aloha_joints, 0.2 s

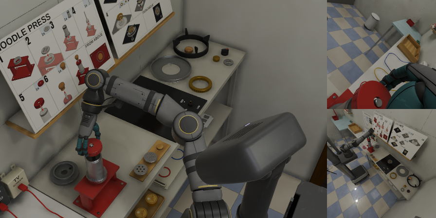R joints -125 -63 -91 62 -28 98 -77, 498 -48 266, -4 -1 -100, -6 100 -1, 60, tips 12 3 105, 17 75 106, 4 76 105. Torso joints 537. Base. Camera -104 538 1186, 36 -63 -69, -87 -50 0
[-2.189, -1.093, -1.592, 1.077, -0.492, 1.706, -1.346, 0.75, 0.012, 0.003, 0.105, 0.017, 0.075, 0.106, 0.004, 0.076, 0.105, 0.537, 0.000, 0.000, 0.000]

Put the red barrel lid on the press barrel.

[-2.179, -1.101, -1.594, 1.098, -0.496, 1.690, -1.350, 0.56, 0.013, 0.017, 0.105, 0.017, 0.067, 0.106, 0.004, 0.071, 0.105, 0.537, 0.000, 0.000, 0.000]
